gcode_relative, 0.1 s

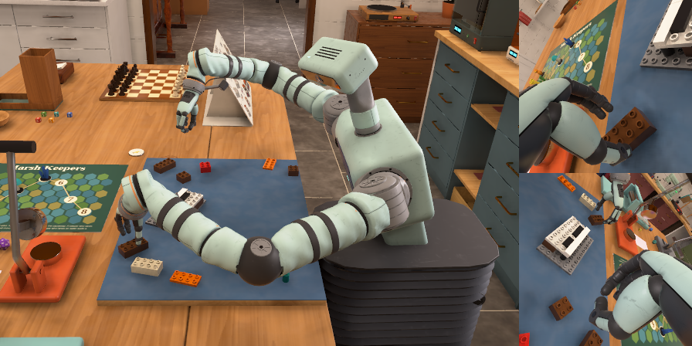R 592 -200 169, 0 0 -100, 50 87 0, 0, tips 15 31 91, 15 48 92, 5 36 62. L 695 155 60, 0 0 -100, -65 76 0, 44, tips 13 -11 104, 20 -67 106, 5 -67 105. Base. Camera 442 1098 775, -4 -87 -50, -100 3 3

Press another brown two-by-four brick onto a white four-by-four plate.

T2 G91 G1 X-0.1 Y0.0 Z-5.9 A0.0 B0.0 C0.0 S43.7
